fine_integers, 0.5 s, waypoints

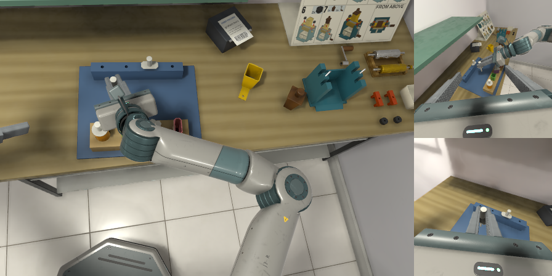R 671 106 1045, 68 51 -53, 59 -80 -1, 16. L 491 230 1219, 64 -58 -51, -65 -76 4, 128. Base. Camera 318 -108 1773, 34 -7 -94, 22 -96 16
67056,10621,104489,-23786,-7768,-13213,1561,49138,23013,121864,23003,-8213,12939,12800,0,0,0

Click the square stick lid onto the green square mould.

59243,5874,100653,-23131,-8380,-13299,883,49150,23002,121863,23015,-8212,12947,12800,9,-2,-1
